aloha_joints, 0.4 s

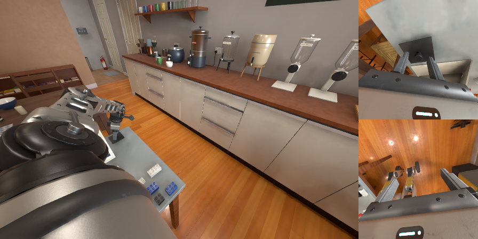R joints 104 78 -99 143 -85 91 -116, 272 -260 260, 0 0 -100, 0 -100 0, 110. L joints 44 78 -91 42 -79 60 -65, 196 733 34, -29 17 -94, -50 -87 0, 48. Torso joints 475. Base. Head 45 38. Camera 101 61 580, 56 56 -61, 71 -71 0
[0.775, 1.365, -1.597, 0.724, -1.383, 1.053, -1.139, 0.44, 1.809, 1.370, -1.726, 2.489, -1.479, 1.581, -2.026, 1.00, 0.475, 0.000, 0.000, 0.000, 0.786, 0.662]

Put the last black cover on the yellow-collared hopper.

[0.758, 1.344, -1.597, 0.694, -1.366, 1.040, -1.152, 0.44, 1.809, 1.370, -1.726, 2.489, -1.479, 1.581, -2.026, 1.00, 0.475, 0.000, 0.000, 0.000, 0.785, 0.662]
